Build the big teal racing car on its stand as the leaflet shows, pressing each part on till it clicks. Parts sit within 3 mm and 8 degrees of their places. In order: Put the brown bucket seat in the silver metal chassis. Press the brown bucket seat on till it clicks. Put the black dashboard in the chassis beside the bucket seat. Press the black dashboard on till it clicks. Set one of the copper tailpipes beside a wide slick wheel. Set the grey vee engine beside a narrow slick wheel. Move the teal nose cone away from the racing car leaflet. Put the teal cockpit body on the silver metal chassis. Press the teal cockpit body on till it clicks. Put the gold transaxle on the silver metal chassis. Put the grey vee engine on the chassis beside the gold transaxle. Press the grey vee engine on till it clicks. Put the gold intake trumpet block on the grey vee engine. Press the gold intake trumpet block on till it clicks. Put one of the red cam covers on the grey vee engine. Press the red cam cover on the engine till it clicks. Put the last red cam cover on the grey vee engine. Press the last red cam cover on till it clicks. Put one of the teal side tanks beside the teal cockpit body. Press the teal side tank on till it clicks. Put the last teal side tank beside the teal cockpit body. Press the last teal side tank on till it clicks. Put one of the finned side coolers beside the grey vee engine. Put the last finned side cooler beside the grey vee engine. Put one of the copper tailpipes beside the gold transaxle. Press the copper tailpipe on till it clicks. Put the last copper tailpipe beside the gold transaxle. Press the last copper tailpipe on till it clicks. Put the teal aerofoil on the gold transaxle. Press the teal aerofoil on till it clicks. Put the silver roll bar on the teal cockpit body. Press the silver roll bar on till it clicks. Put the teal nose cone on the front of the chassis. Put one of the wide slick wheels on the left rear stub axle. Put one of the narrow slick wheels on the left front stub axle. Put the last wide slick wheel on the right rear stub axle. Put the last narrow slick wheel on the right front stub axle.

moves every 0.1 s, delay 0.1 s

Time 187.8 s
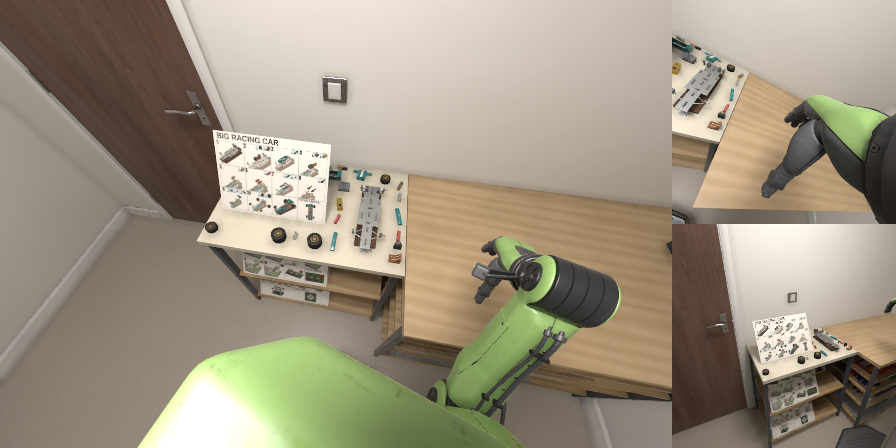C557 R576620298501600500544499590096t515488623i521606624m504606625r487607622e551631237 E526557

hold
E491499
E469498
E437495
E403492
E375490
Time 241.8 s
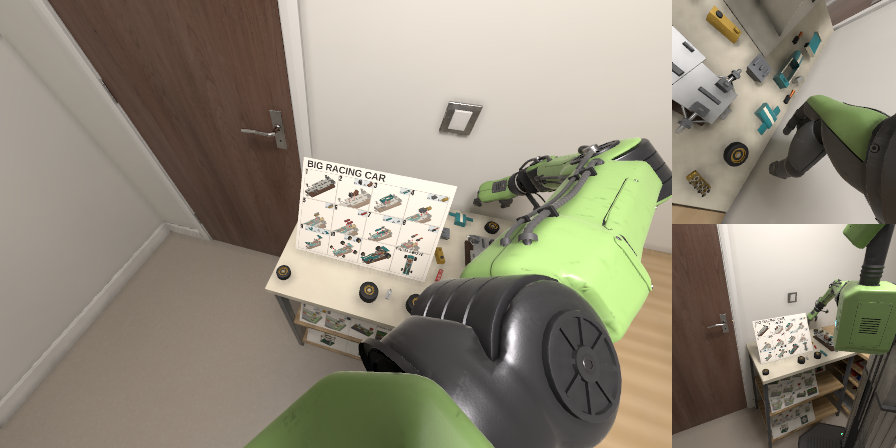C552 R626649385547583530414534539033t515514625i515580625m506543574r490540566e597558313 E462552

hold
hold
hold
hold
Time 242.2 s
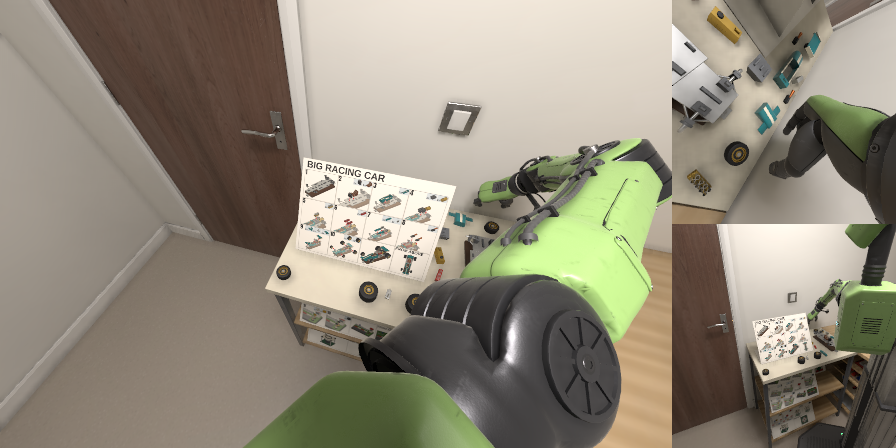C552 R626649385546583530414533539033t515514625i515580625m506543574r490540566e596558314 E462552

hold
hold
hold
R499500500
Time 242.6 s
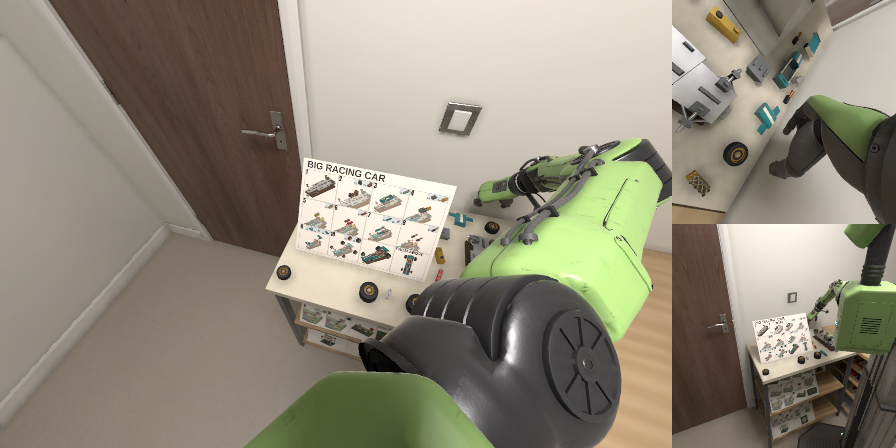C552 R626649386546583530414533539033t515514625i515580625m506543574r490540566e596558314 E462552

hold
R496499502500499501500
R487496507502498504500
R476492514503497507500
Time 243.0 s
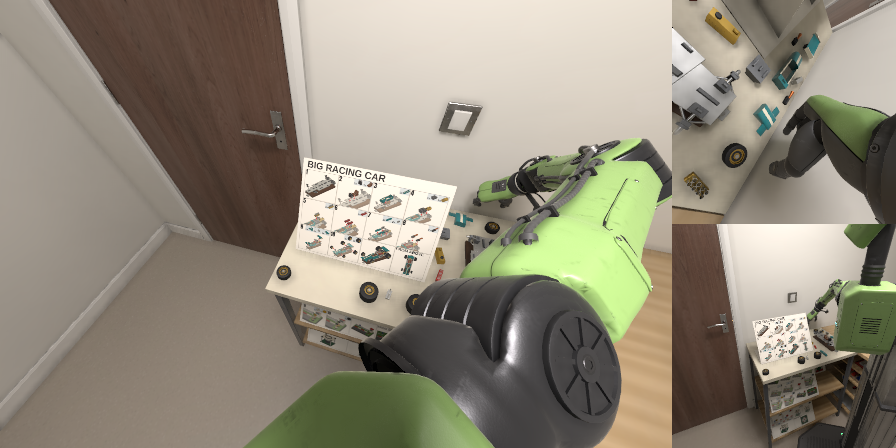C552 R623649387544584532413531538033t515514625i515580625m506543574r490540566e595558314 E462552

R465488520504495510500
R458483523505494511500
R456480523506493512500
R458478520506493511500
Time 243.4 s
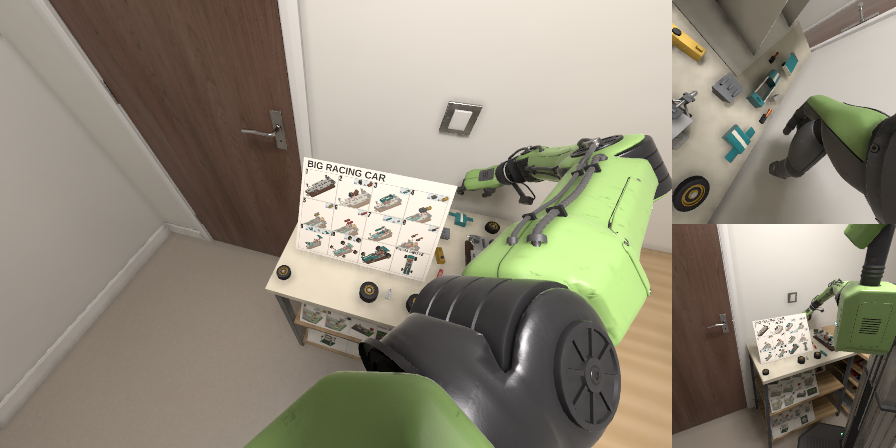C552 R607643396528587540407515533033t515514625i515580625m506543574r490540566e594557315 E462552

R465480517505494510500
R472483513504495508500
R479487509503496506500
R486491506502497504500
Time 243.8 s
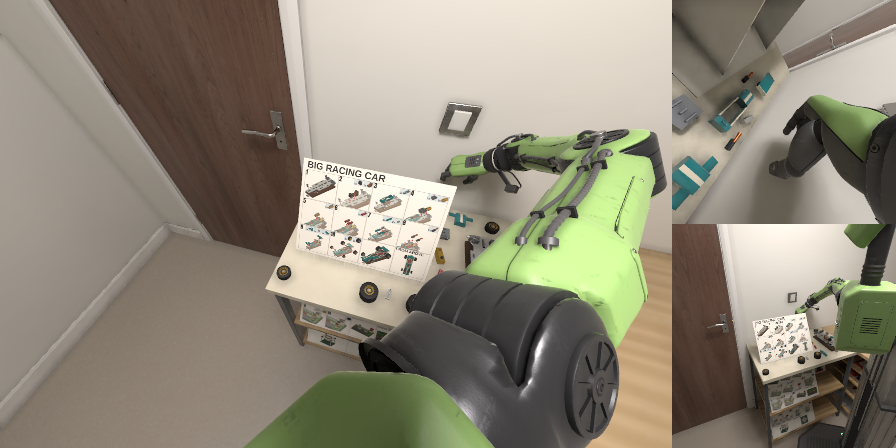C552 R594636402515587547403503526033t515514625i515580625m506543574r490540566e594556316 E462552

R493495503
hold
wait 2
R501503500e501505499
R500510500e501511499
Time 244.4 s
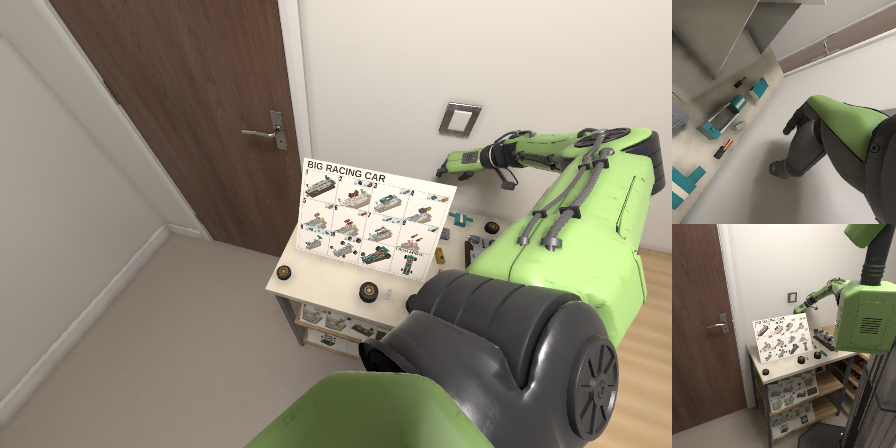C552 R592634403513587548403501525033t515514625i515580625m506543574r490540566e593556317 E462552

R500518500e501519499
R500524500e501523499
R500529500e502526498
R500529500e502526498
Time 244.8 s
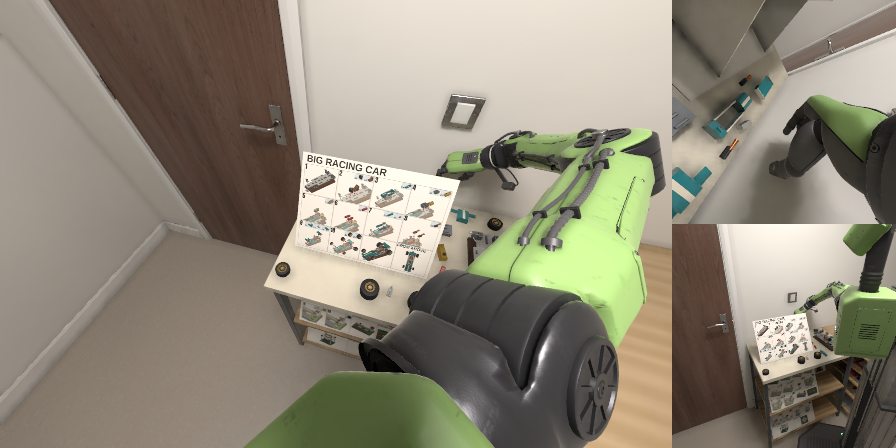C552 R592635403513587548403501525033t515514625i515580625m506543574r490540566e594557316 E462552

R500525501e501525499
R500523501500499501500e500524499
R500523502e500523499
R500522501e500523500
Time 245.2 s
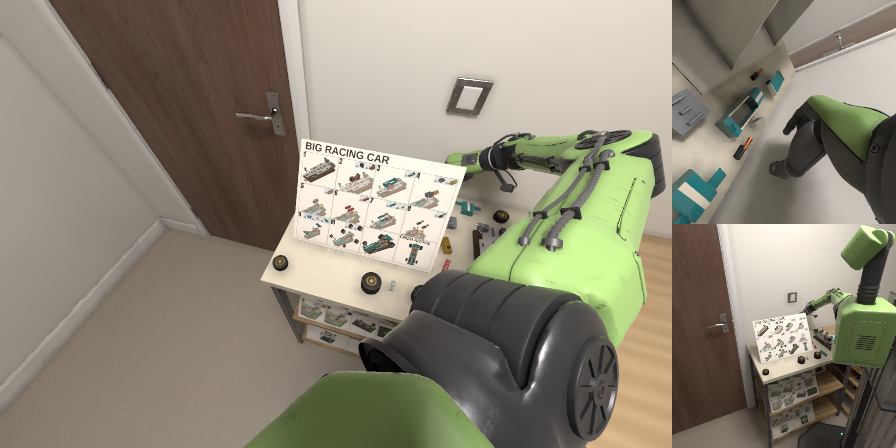C552 R592636402513586549403501525033t515514625i515580625m506543574r490540566e594557316 E462552

R500517501e499520502
R500509501e499512501
hold
hold
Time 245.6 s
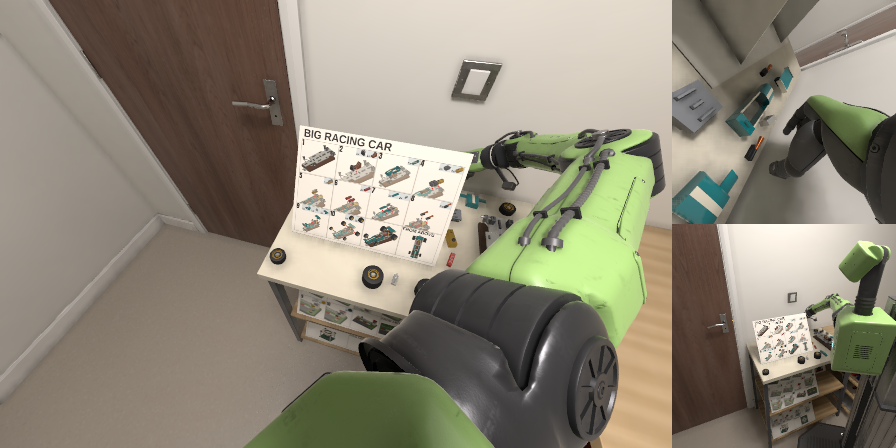C552 R592634403512587548403500525033t515514625i515580625m506543574r490540566e593555316 E462552

hold
hold
R501501499
hold
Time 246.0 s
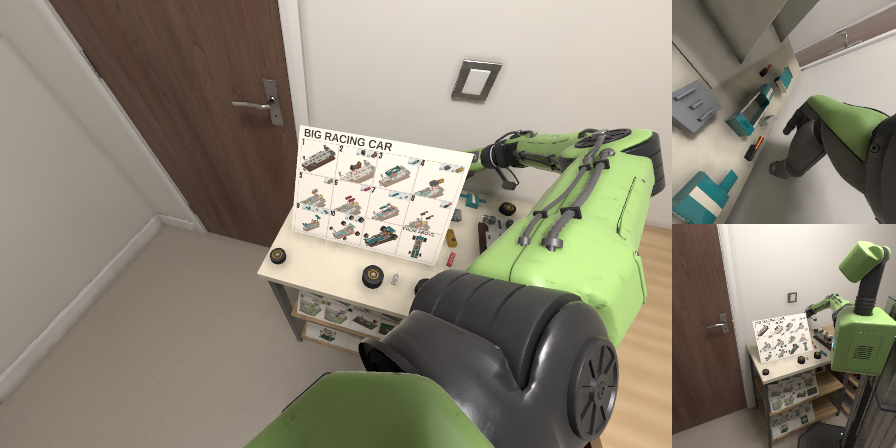C552 R592634403512587548403500525033t515514625i515580625m506543574r490540566e594556316 E462552

R501500499
hold
hold
hold
R500502500
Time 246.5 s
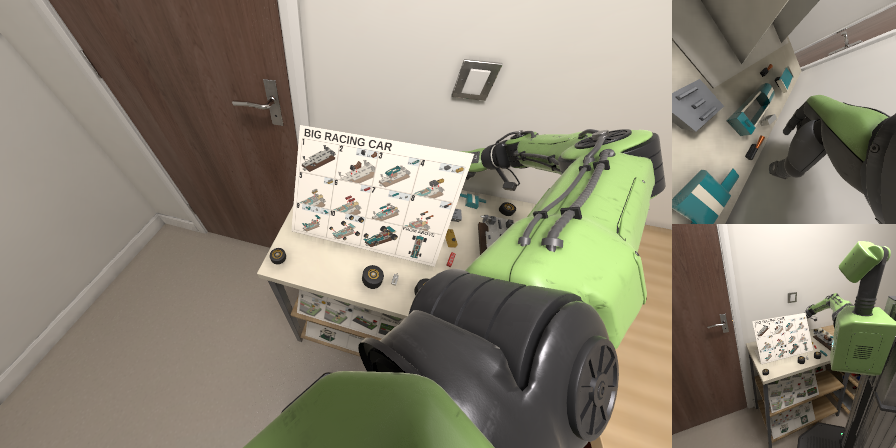C552 R592634403512587548403500525033t515514625i515580625m506543574r490540566e594556316 E462552

R500509500e500509500
R500518500e500518500
R500524500e501524499
R500526500e501525499
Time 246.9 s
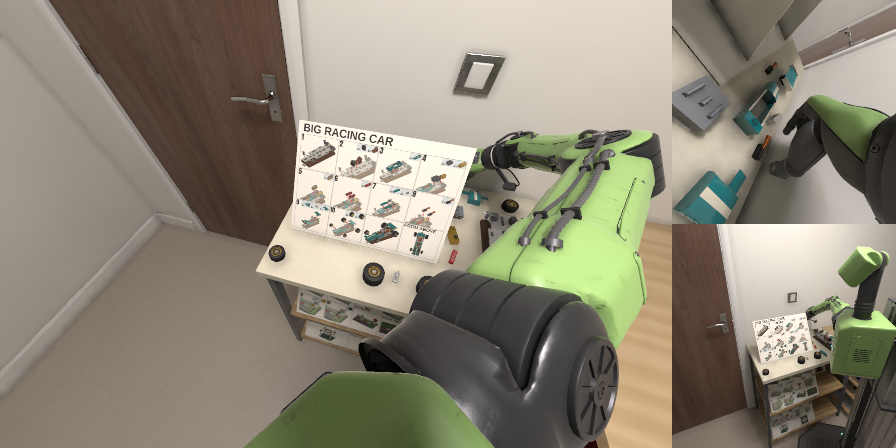C552 R593634402512587548403500525033t515514625i515580625m506543574r490540566e594556316 E462552

R500523500e500523500
R500517500e500518500
hold
R499501500
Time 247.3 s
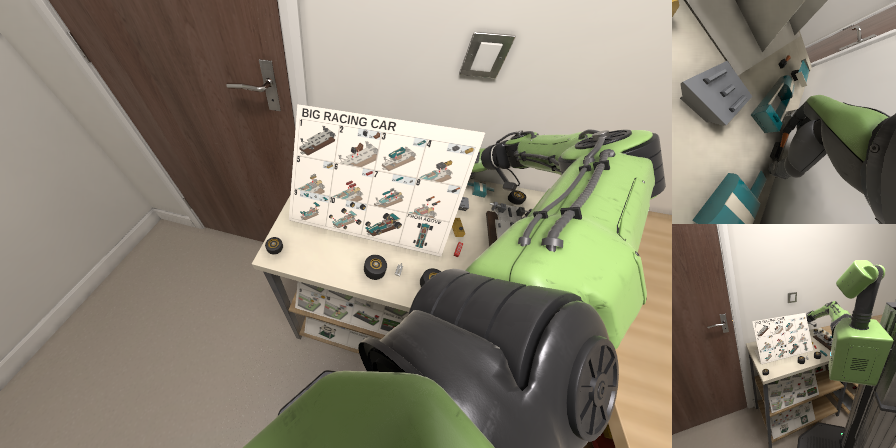C552 R593634403512587548403500525033t515514625i515580625m506543574r490540566e594556316 E462552

hold
hold
hold
R500500500t500507500i500496501
hold
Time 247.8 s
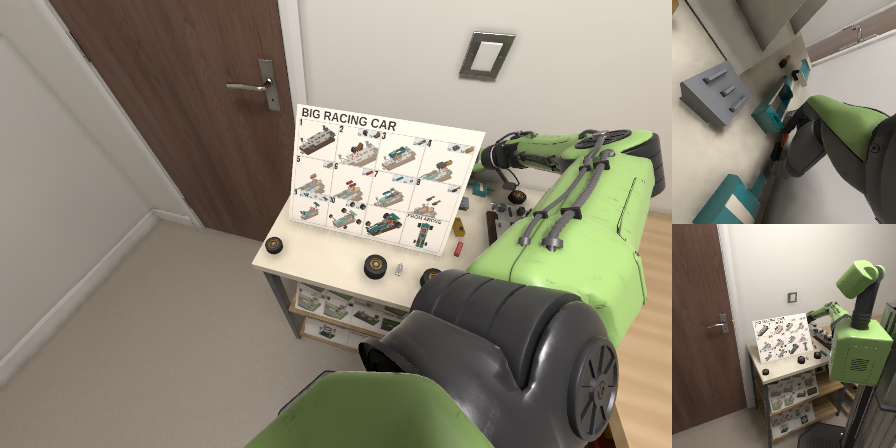C552 R592634403512587548403500525032t515515625i515579625m506543574r490540566e594556316 E462552

Rt500507500i500495500
Rt500501500
Rt501507499i501491499
Rt501515497i501484497m500500497r500500497
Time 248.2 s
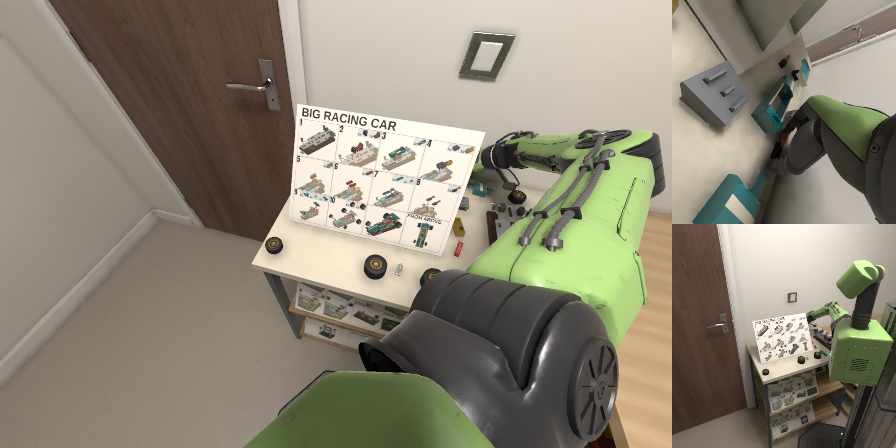C552 R592634403512587548403500525027t515518625i515576626m506543574r490540566e594556316 E462552

Rt502522495i502479495
Rm500500497r500500497
Rt502521495i503479495m500500497r500500497
Rt501521495m500500497
Rm500500497r500500497
